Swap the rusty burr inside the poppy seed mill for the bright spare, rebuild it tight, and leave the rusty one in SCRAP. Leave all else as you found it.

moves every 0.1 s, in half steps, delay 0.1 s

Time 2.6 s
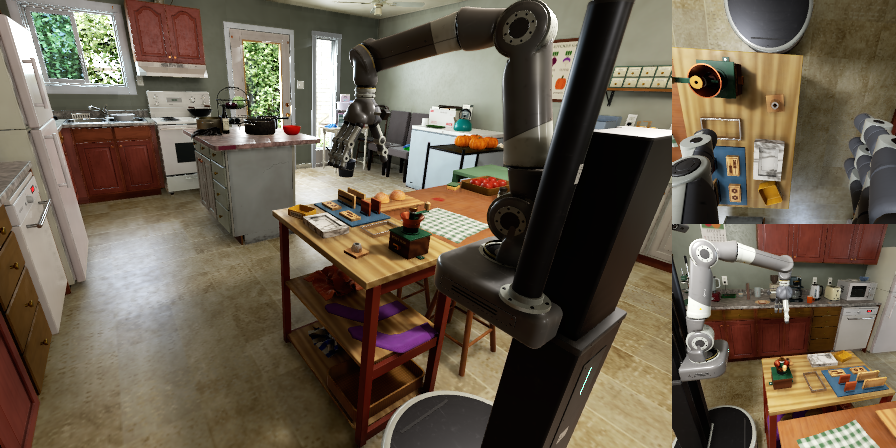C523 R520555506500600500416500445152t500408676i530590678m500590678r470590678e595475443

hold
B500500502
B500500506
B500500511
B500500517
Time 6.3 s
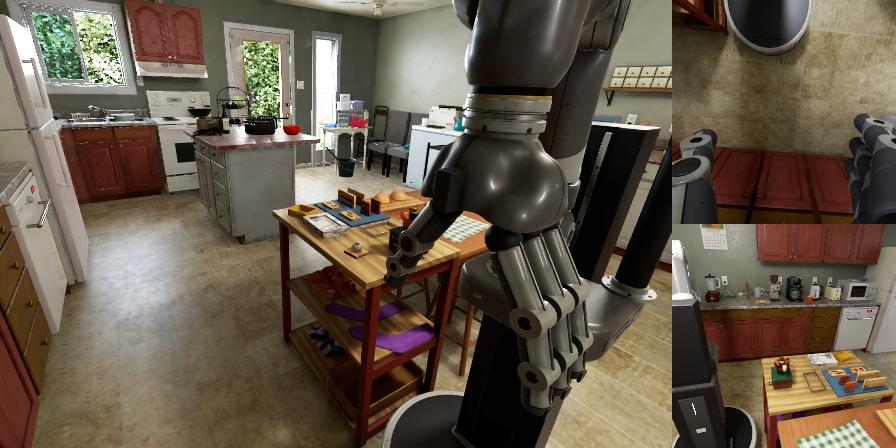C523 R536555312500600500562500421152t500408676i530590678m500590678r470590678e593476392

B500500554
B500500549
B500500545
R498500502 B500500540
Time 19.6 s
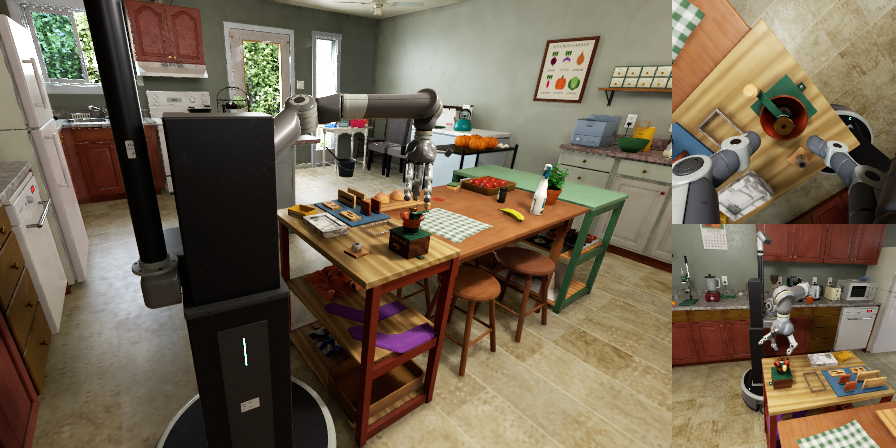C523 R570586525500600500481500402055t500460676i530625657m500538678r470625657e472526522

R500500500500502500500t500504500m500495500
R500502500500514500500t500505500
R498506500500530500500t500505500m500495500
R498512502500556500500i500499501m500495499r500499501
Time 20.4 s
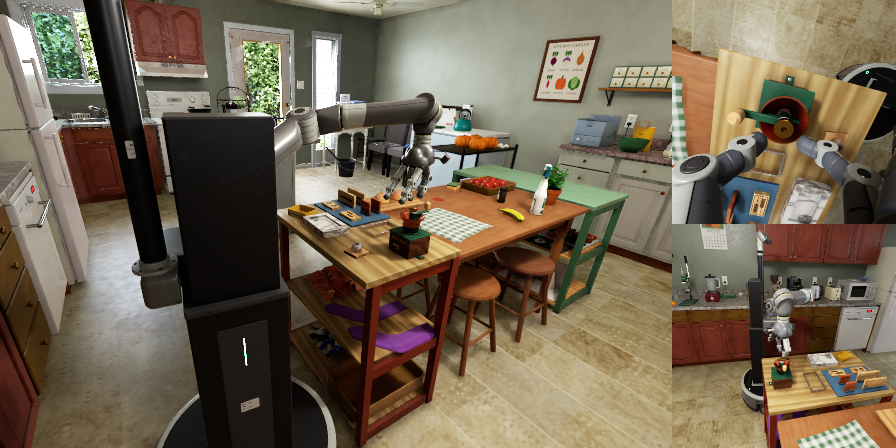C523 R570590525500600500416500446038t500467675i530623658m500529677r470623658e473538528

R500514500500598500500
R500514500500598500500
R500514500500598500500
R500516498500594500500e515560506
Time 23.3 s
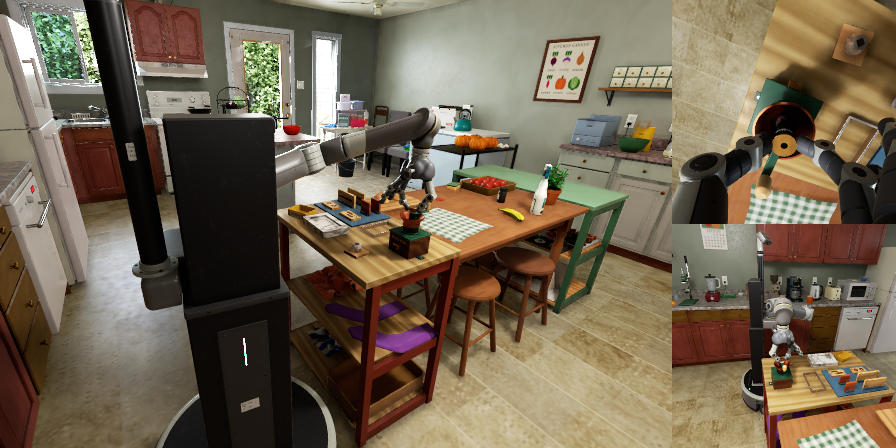C523 R570600525499600500418500557023t500476675i530608669m500522677r470608669e477562532

R498498500500448498500i500492505r500492505
R498498500500426500500i500492504r500492504
R500498500500406500500i500491504r500492504
R500498500500398500500e490454497
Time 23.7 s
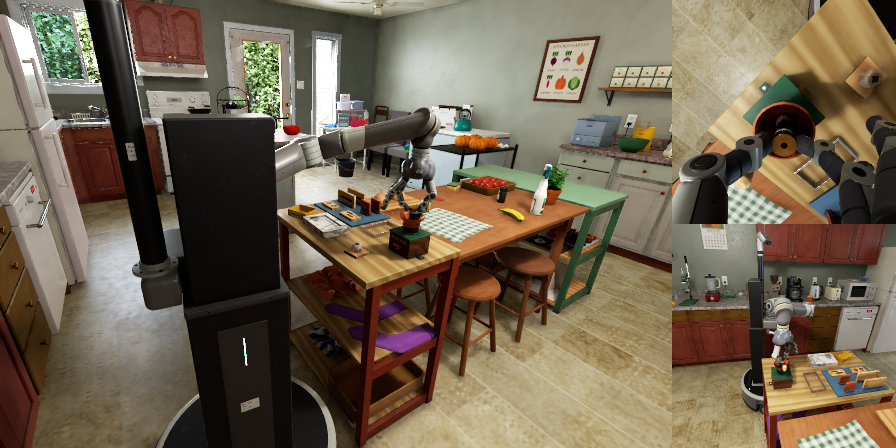C523 R570600525500600500400500506023t500476675i530598674m500522677r470599674e474553532

R498498500500398500500
R498498500500398500500
R498498500500398498500i500499501r500498501
R498498500500396498500e491458491
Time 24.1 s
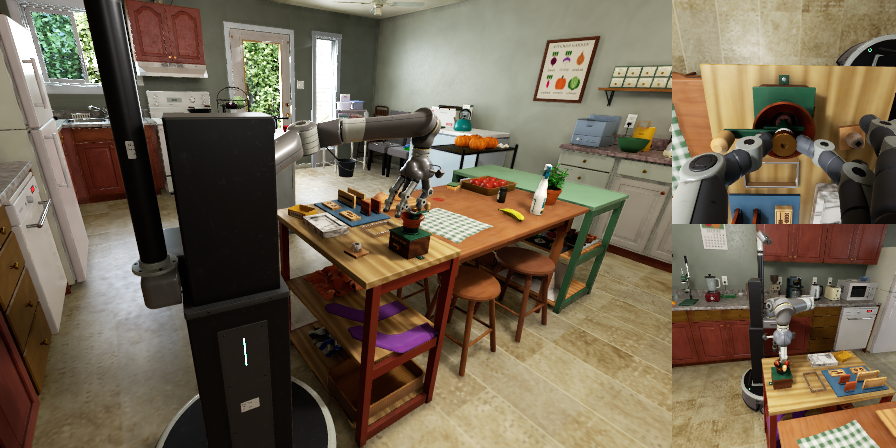C523 R570600525500600500426500433023t500476675i530595676m500522677r470596676e472542530

R498498500500398500500
R500498498500398500500
R500498498500398500500
R500498498500398500500
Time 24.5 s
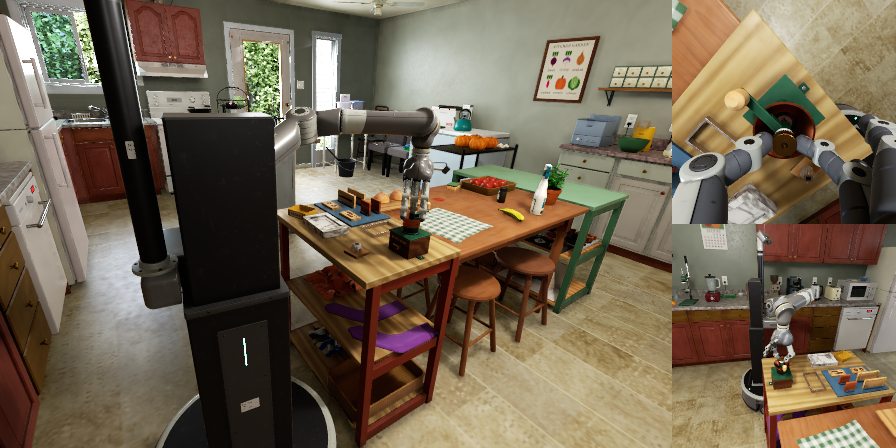C523 R570600525500600500496500400023t500476675i530595676m500522677r470595676e472532526

R500498498500398500500e497458478
R498498498502398500500
R500498498500398500500
R500498498500398500500
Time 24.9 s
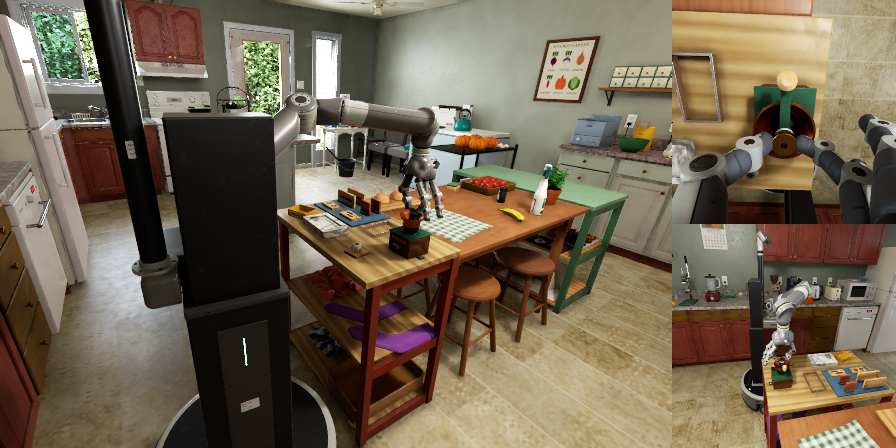C523 R570600525500600500569500427023t500476675i530595676m500522677r470595676e472522520

R500498500500398500500e504468473
R500498498502398500500
R500498498500398500500
R500498500500398500500
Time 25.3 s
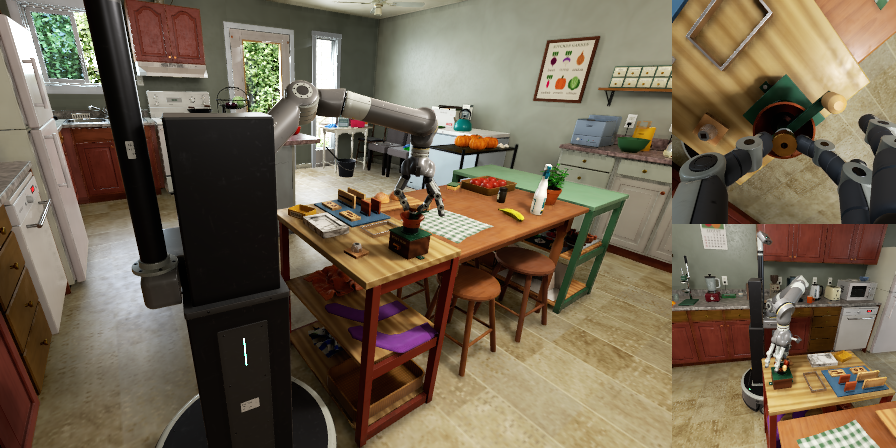C523 R570600525500600500600500498023t500476675i530594676m500522677r470595676e473515514

R500498500500398500500
R500498500500398500500
R500498500500398500500e510482472
R500500500500398502500
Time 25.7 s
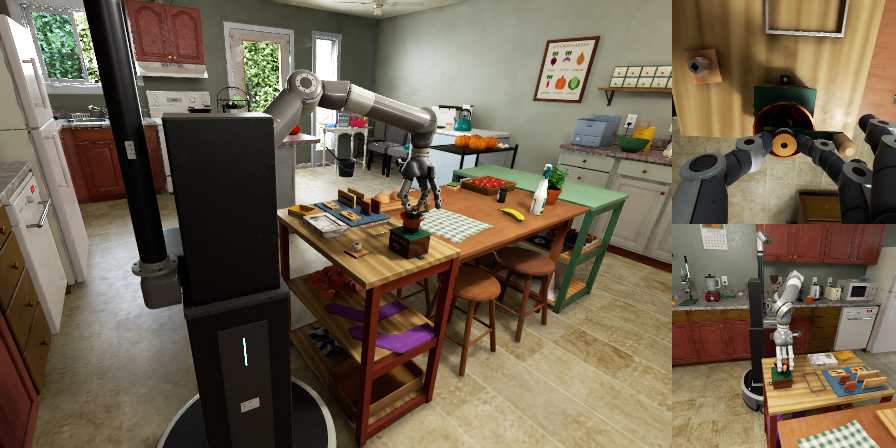C523 R570600525501600500572500570023t500476675i530594676m500522677r470595676e475509506

R500498500500398502500
R500498500500398500500
R500500500500398500500
R500498500500398500500
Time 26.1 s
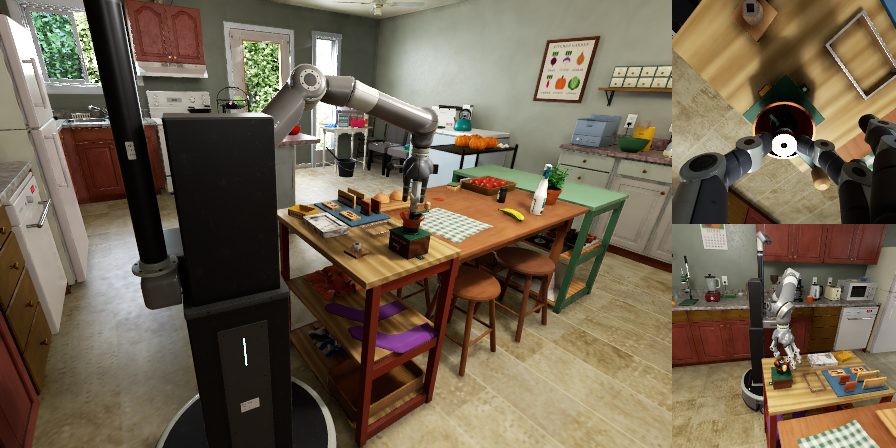C523 R570600525500600500501500600023t500476675i530594676m500522677r470595676e478505499

R500498500500398500500
R500500500500398500500e509490479
R500498500500404500500
R500498500500442500500
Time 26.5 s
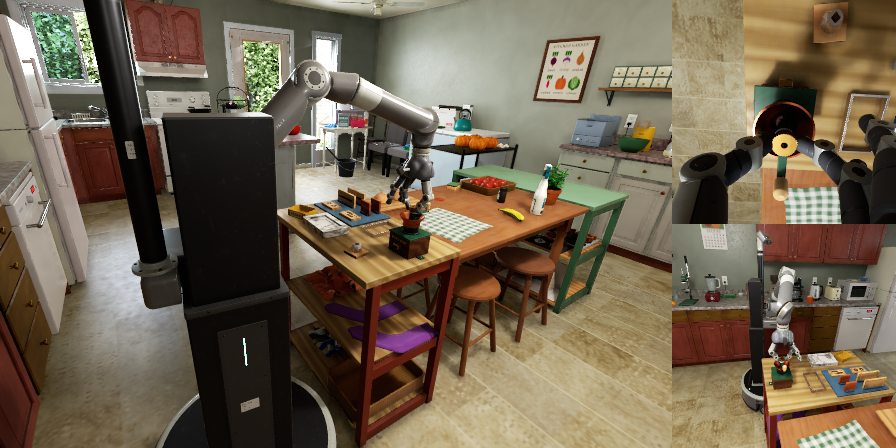C523 R570599525500600500431500572023t500476675i530594676m500522677r470595676e480503494

R500500500500482500500
hold
hold
Rt500510497m500484495
Rt500499500m500499500
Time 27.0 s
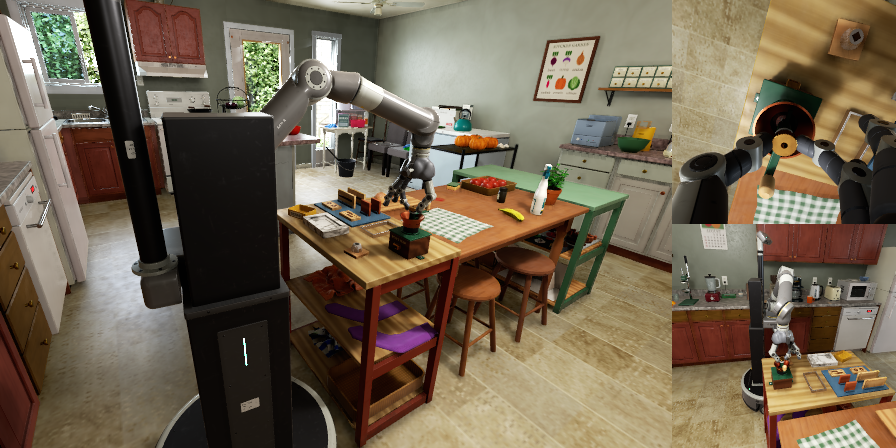C523 R570599525500600500425500566023t500476675i530594676m500523678r470595676e481503493

R498500500500502500500t500498500m500501500
R498500500500510500500t500498500m500502500
R500500500500548500500t500497500m500503500
R500500500500588500500t500496500i500509496m500505500r500509496
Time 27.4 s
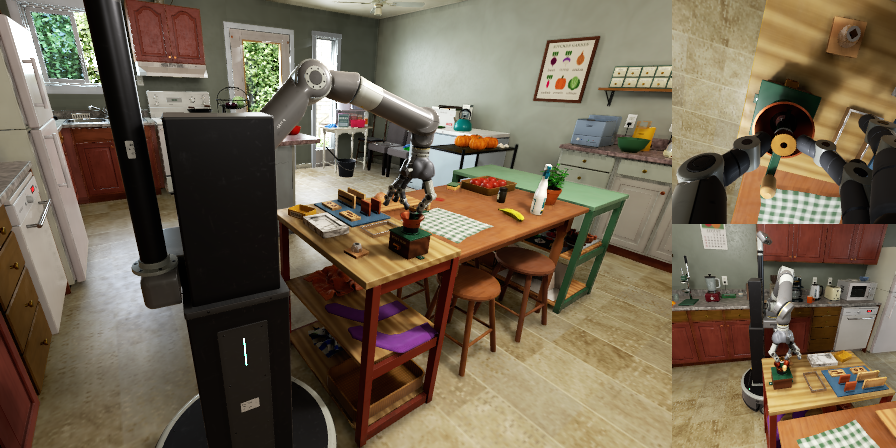C523 R570599525500600500437499578029t500473676i530594676m500525678r470595676e480503494

R500500500500606500500t500496500i500519490r500519490
R500500500498608500500i500523486r500519489
R500500500498608500500i500518487r500515490e485518536
R498500500500608500500r500510492
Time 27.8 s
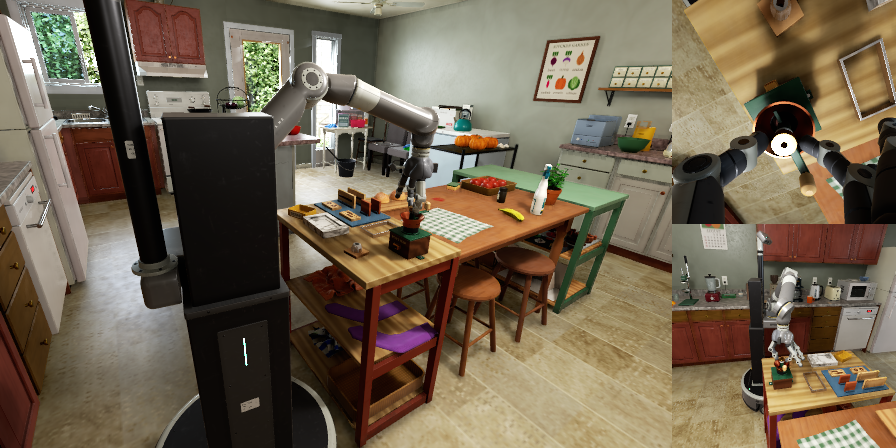C523 R570599525500600500515500599037t500469676i530617664m500529678r470614666e478506501

R498498500500608500500i500507494r500510492
R500500498500608500500i500505496
R502500500500606500500
R500500500500606500500e487526536
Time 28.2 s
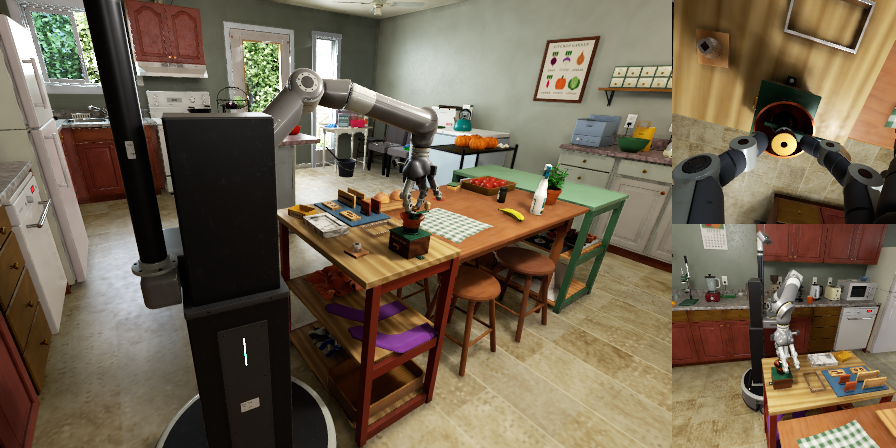C523 R570599525500600500583500556037t500469676i530625657m500529678r470624658e475510508

R500500500500608500500r500501499
R498500500500608500500
R500500500500606500500
R500500498500606500500
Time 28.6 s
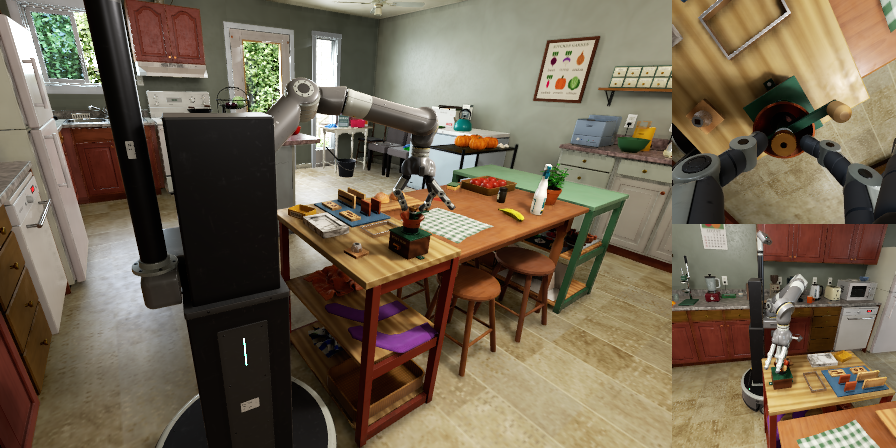C523 R570599525500600500597500476037t500469676i530625657m500529678r470624658e473516515

R500500500500606500500e493540535
R500500500500608500500
R498502502500608500500
R500500500500606500500
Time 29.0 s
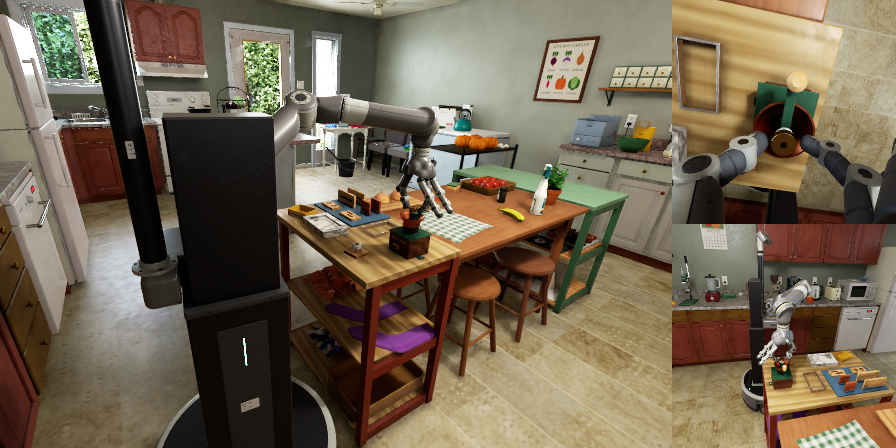C523 R570599525500600500547500412037t500469676i530624657m500529678r470624658e471525523

R500500500500606500500e500546526
R500500500500608500500
R500502500500606500500
R500500498500606500500e505554522
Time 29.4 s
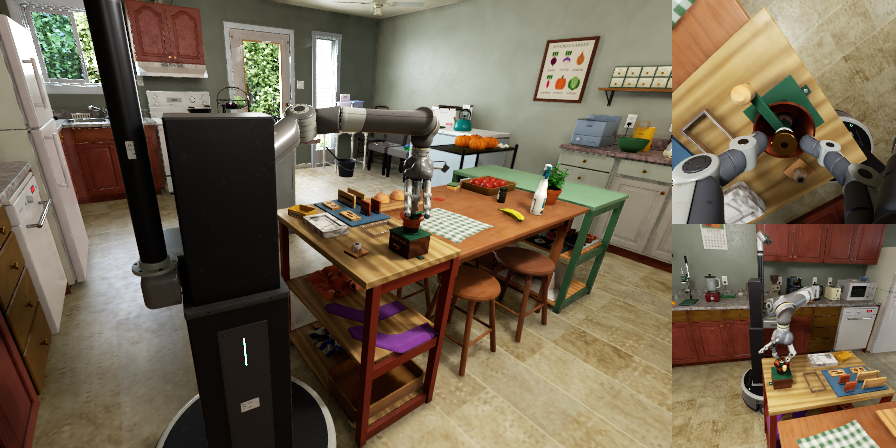C523 R570599525500600500467500406037t500469676i530624657m500529678r470624658e471535528

R500500498500608500500
R500502500500608500500
R500500500500606500500
R500500498500606502500e513552506
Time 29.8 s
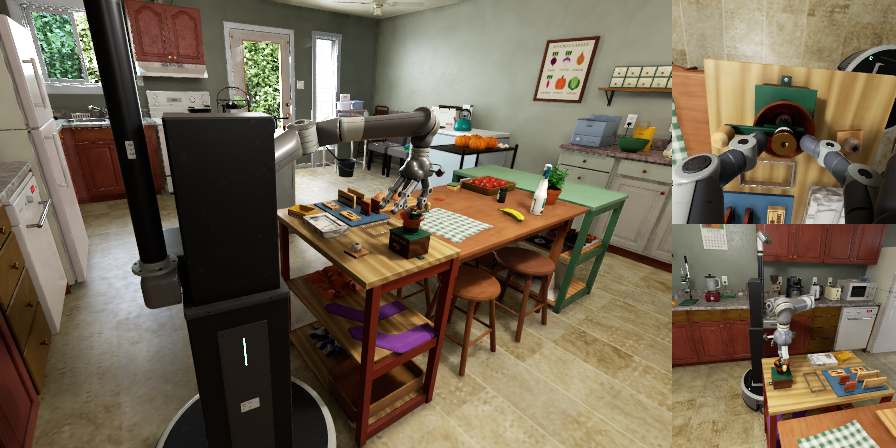C523 R570599525500600500408500461037t500469676i530624657m500529678r470624658e473547532

R500500500502606500500
R502502500500606500500
R500500500500608500500e518552500
R500500500502600500500
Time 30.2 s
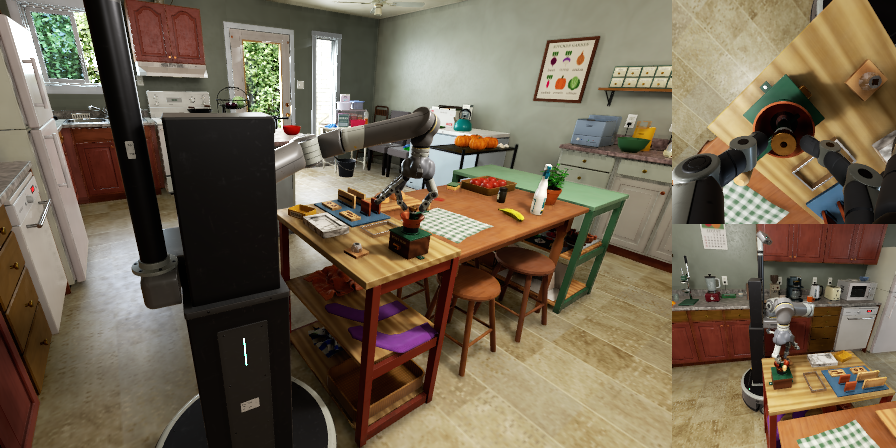C523 R570599525500600500409500542037t500469676i530624657m500529678r470624658e476559532

R500502498502560500500
R500500498500518502500
R500500500500502502500
hold
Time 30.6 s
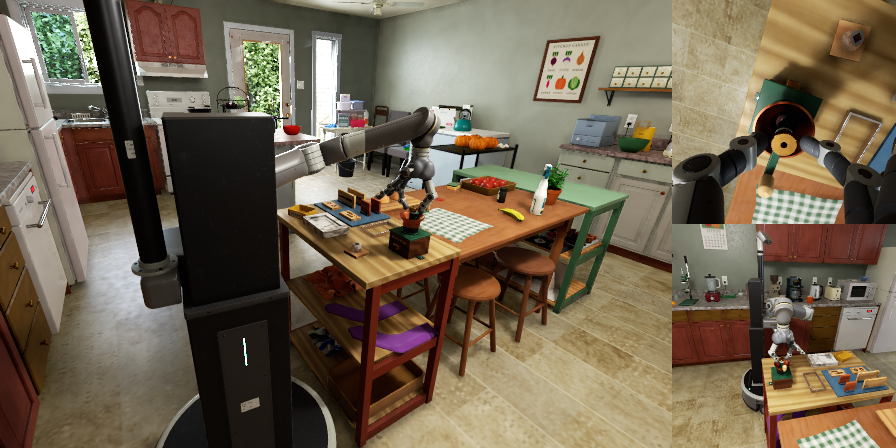C523 R570599525500600500424500565037t500469676i530624657m500529678r470623658e477562532

Rt500504500m500496500
Rt500505500m500495500
R498500498500498500500t500505500m500495500
R498500500500496500500t500505500m500495500
